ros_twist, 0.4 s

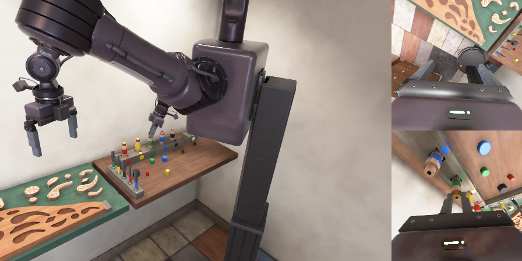R 500 -346 124, 28 19 -94, -58 82 0, 20. L 427 307 400, 0 0 -100, 0 -100 0, 110. Base. Camera -122 764 765, 28 -86 -43, -93 -36 9

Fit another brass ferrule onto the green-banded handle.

right_twist: {linear: {x: 0.000, y: 0.001, z: -0.001}, angular: {x: 0.00, y: 0.00, z: 0.00}}
right_gripper: {position: 0.039}
left_twist: {linear: {x: 0.000, y: 0.000, z: 0.000}, angular: {x: 0.00, y: 0.00, z: 0.00}}
left_gripper: {position: 0.110}
cmd_vel: {linear: {x: 0.000, y: 0.000}, angular: {z: 0.000}}
